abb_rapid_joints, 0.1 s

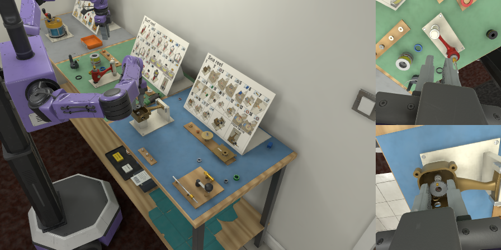R joints 111 48 69 119 -52 -95 -5, 429 -148 118, 0 0 -100, 98 18 0, 29. L joints 155 60 39 113 -26 -108 36, 436 298 257, 0 0 -100, -60 -80 0, 17. Torso joints 720. Base. Camera 105 -1289 1043, 34 66 -67, 89 -45 0
T_ROB_R: MoveAbsJ [110.7,47.7,69.5,118.6,-51.6,-94.6,-4.6], vmax, fine, tool0;
T_ROB_R: g_MoveTo 28.8;
T_ROB_L: MoveAbsJ [155.4,59.8,39.4,112.6,-26.1,-108.4,36.4], vmax, fine, tool0;
T_ROB_L: g_MoveTo 17.5;
Set_torso [719.8];
Set_base [0.0,0.0,0.0];

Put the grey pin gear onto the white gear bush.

T_ROB_R: MoveAbsJ [109.1,47.7,68.6,118.7,-54.3,-92.8,-5.0], vmax, fine, tool0;
T_ROB_R: g_MoveTo 0.0;
